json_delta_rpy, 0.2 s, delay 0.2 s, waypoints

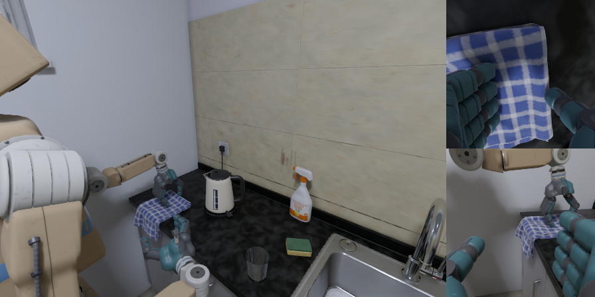R 342 -59 924, 31 95 -4, 95 -31 -1, 109, tips 0 -69 181, 43 66 184, 14 66 184, -14 66 184, -43 66 184. L 638 236 837, 16 -5 -99, 94 -30 17, 72, tips 0 51 181, 43 -47 184, 14 -47 184, -14 -47 184, -43 -47 184. Camera -59 -652 1515, 76 55 -34, 58 -81 -3

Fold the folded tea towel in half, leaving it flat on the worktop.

{"right": {"position": {"x": 0.6, "y": 1.0, "z": -0.1}, "thumb": {"thumb_x": 0.0, "thumb_y": -0.6, "thumb_z": -0.1}, "index": {"index_x": 0.0, "index_y": 0.2, "index_z": 0.1}, "middle": {"middle_x": 0.0, "middle_y": 0.2, "middle_z": 0.1}, "ring": {"ring_x": 0.0, "ring_y": 0.2, "ring_z": 0.1}, "little": {"little_x": 0.0, "little_y": -1.4, "little_z": -1.0}}, "left": {"position": {"x": 22.9, "y": -3.3, "z": -4.6}, "rotation": {"roll": 0.1, "pitch": -0.7, "yaw": 0.0}, "grip": 0.45, "thumb": {"thumb_x": 0.0, "thumb_y": -0.7, "thumb_z": -0.1}, "index": {"index_x": 0.0, "index_y": 1.1, "index_z": -0.8}, "middle": {"middle_x": 0.0, "middle_y": 1.1, "middle_z": -0.8}, "ring": {"ring_x": 0.0, "ring_y": 1.1, "ring_z": -0.8}, "little": {"little_x": 0.0, "little_y": 1.1, "little_z": -0.8}}}
